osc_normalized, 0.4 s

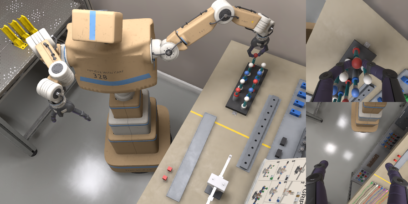R 388 -131 1257, 0 0 -100, 0 100 0, 126, tips 0 -74 146, 0 74 147. L -102 757 989, 0 2 -100, -13 99 1, 18, tips 0 17 145, 0 -17 145. Base. Camera 947 306 2365, -49 -7 -87, 0 100 -8

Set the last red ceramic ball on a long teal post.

[0.000, 0.000, 0.000, 0.000, 0.000, 0.000, -1.00, 0.000, 0.000, 0.000, 0.000, 0.000, 0.000, 0.006, -0.006, -0.052, 0.030, 0.003, 0.000, 0.95, 0.000, 0.000, 0.000, 0.000, 0.000, 0.000, 0.000, 0.000, 0.000]
